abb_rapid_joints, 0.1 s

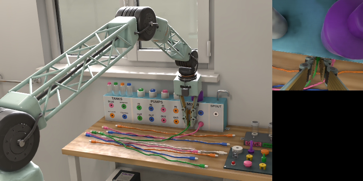R joints 10 70 53 2 50 -12, 1103 -175 54, 13 1 -99, 1 -100 -1, 13. Torso joints 153. Camera -575 -621 761, 88 38 -29, 38 -92 -6
MoveAbsJ [9.8,69.7,52.9,2.2,50.1,-11.5], vmax, fine, tool0;
g_MoveTo 12.9;
Set_torso [152.6];

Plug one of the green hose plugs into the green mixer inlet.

MoveAbsJ [9.6,69.8,52.6,2.2,47.7,-11.4], vmax, fine, tool0;
g_MoveTo 0.0;
